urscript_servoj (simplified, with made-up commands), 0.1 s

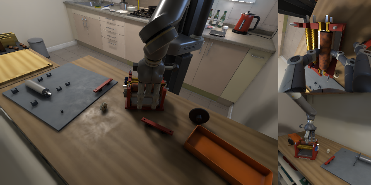R joints -62 42 -26 93 -14 85 -49, 437 315 117, -21 -33 -92, 50 77 -39, 30, tips 0 -26 175, 30 98 175, 0 27 177, -30 103 173. Torso joints 792. Base. Camera 745 682 480, -45 -62 -65, -84 54 7
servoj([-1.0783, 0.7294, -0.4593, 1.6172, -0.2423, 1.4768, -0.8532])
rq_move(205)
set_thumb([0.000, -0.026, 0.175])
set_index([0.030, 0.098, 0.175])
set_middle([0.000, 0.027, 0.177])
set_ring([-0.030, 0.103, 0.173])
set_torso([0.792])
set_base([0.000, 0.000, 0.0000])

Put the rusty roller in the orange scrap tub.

servoj([-1.0802, 0.7157, -0.4613, 1.6146, -0.2557, 1.4958, -0.8573])
rq_move(230)
set_thumb([0.000, 0.000, 0.163])
set_index([0.030, 0.097, 0.176])
set_middle([0.000, -0.017, 0.156])
set_ring([-0.030, 0.102, 0.174])
set_base([0.000, 0.000, -0.0002])
